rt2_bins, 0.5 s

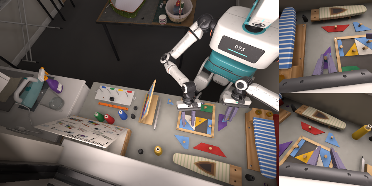R 546 2 77, 42 39 -82, 68 -73 0, 42. L 371 169 76, 40 22 -89, 49 -87 0, 14. Base. Camera 848 33 1013, -27 -40 -88, -65 75 -14

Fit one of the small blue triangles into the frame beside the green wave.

0 177 132 128 129 129 200 171 136 72 128 129 128 58 240 128 128 128
